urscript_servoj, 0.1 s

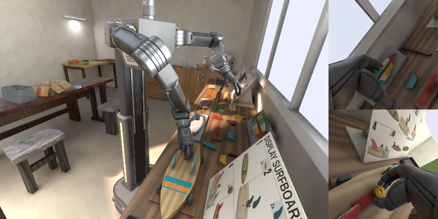R joints 82 17 -140 101 -139 74 -26, 441 -146 73, 0 0 -100, 76 -66 0, 25, tips 13 20 104, 21 57 105, 6 58 106, -8 34 48, -18 34 44. L joints 94 73 -117 134 36 -60 80, 433 254 261, -1 0 -100, -100 -2 1, 81, tips 13 10 103, 18 -89 104, 3 -90 105, -11 -90 102, -24 -88 86. Torso joints 899. Base. Camera 737 -643 517, -61 69 -39, 75 66 2
servoj([1.4272, 0.2912, -2.4430, 1.7705, -2.4278, 1.2884, -0.4524]) # right
rq_move(175) # right
set_thumb([0.013, 0.020, 0.104]) # right
set_index([0.021, 0.057, 0.105]) # right
set_middle([0.006, 0.058, 0.106]) # right
set_ring([-0.008, 0.034, 0.048]) # right
set_little([-0.018, 0.034, 0.044]) # right
servoj([1.6376, 1.2809, -2.0445, 2.3399, 0.6252, -1.0550, 1.3889]) # left
rq_move(0) # left
set_thumb([0.013, 0.010, 0.103]) # left
set_index([0.018, -0.089, 0.104]) # left
set_middle([0.003, -0.090, 0.105]) # left
set_ring([-0.011, -0.090, 0.102]) # left
set_little([-0.024, -0.088, 0.086]) # left
set_torso([0.899])
set_base([0.000, 0.000, 0.0000])

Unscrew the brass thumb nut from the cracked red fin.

servoj([1.3737, 0.2343, -2.3123, 1.5864, -2.0521, 1.4290, -0.2333]) # right
rq_move(145) # right
set_thumb([0.013, 0.015, 0.104]) # right
set_index([0.020, 0.063, 0.105]) # right
set_middle([0.006, 0.064, 0.105]) # right
set_ring([-0.008, 0.034, 0.051]) # right
set_little([-0.018, 0.034, 0.046]) # right
servoj([1.6363, 1.2798, -2.0451, 2.3378, 0.6242, -1.0534, 1.3894]) # left
